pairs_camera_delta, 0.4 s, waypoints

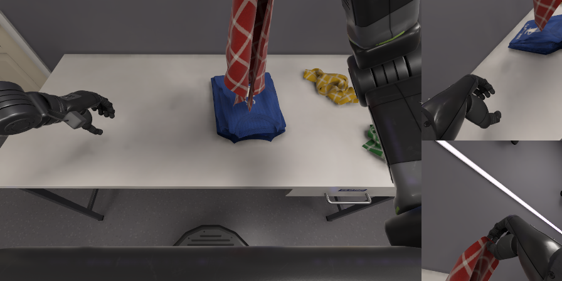R 95 -362 276, -1 -27 96, 17 -95 -26, 0, tips 15 43 122, 21 57 125, 4 58 125, -13 53 121, -28 55 109. L -303 -51 550, 2 46 89, -25 86 -44, 42, tips 15 -19 124, 21 -75 125, 4 -75 125, -13 -76 122, -28 -77 109. Base. Head 0 57. Camera 1470, 0 -54 -84

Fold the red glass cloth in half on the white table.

R: position x=-1 y=-1 z=+1 thumb thumb_x=+1 thumb_y=+6 thumb_z=-2 index index_x=-1 index_y=-5 index_z=-1 middle middle_x=+0 middle_y=-3 middle_z=-1 ring ring_x=+0 ring_y=+1 ring_z=+0 little little_x=+0 little_y=+0 little_z=+0 | L: position x=-1 y=+0 z=+1 rotation rx=-0.1 ry=+0.0 rz=+0.0 grip=-1 thumb thumb_x=+0 thumb_y=+0 thumb_z=+0 index index_x=+0 index_y=+0 index_z=+0 middle middle_x=+0 middle_y=+1 middle_z=+0 ring ring_x=+0 ring_y=+1 ring_z=+0 little little_x=+0 little_y=+0 little_z=+0 | base forward=+1 left=+105 turn_left=+0.1 | head pan=+0.0 tilt=-0.1
